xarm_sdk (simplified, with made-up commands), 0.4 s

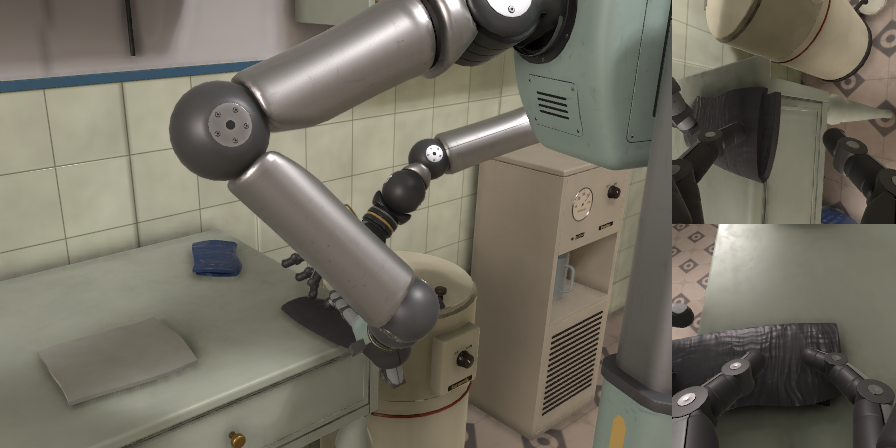R 328 345 888, -21 74 -64, 96 29 1, 28, tips 0 -24 145, 23 103 129, 0 22 146, -23 103 129. L 193 310 851, 73 -21 -65, -68 -19 -71, 62, tips 0 41 145, 23 -102 129, 0 -38 146, -23 -101 130. Camera -634 701 1393, 87 -34 -34, -37 -93 0
right.set_servo_cartesian([328.5, 344.8, 888.4, 179.2, -49.9, 107.2])
right.set_gripper_position(188)
right.move_thumb(0.0, -23.9, 145.0)
right.move_index(23.0, 103.0, 128.8)
right.move_middle(0.0, 21.6, 146.4)
right.move_ring(-23.0, 103.0, 128.8)
left.set_servo_cartesian([192.6, 310.4, 850.8, -132.5, -16.6, -91.4])
left.set_gripper_position(418)
left.move_thumb(0.0, 41.3, 144.8)
left.move_index(23.0, -102.5, 129.3)
left.move_middle(0.0, -38.5, 146.4)
left.move_ring(-23.0, -101.4, 130.3)

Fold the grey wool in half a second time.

right.set_servo_cartesian([329.6, 343.3, 888.6, 178.9, -49.9, 107.2])
right.set_gripper_position(189)
right.move_thumb(0.0, -23.8, 145.1)
right.move_index(23.0, 103.2, 129.2)
right.move_middle(0.0, 22.0, 146.5)
right.move_ring(-23.0, 103.2, 129.2)
left.set_servo_cartesian([192.9, 309.1, 851.1, -132.5, -16.6, -91.4])
left.set_gripper_position(419)
left.move_thumb(0.0, 41.1, 144.7)
left.move_index(23.0, -102.9, 129.5)
left.move_middle(0.0, -39.5, 146.6)
left.move_ring(-23.0, -102.9, 128.8)
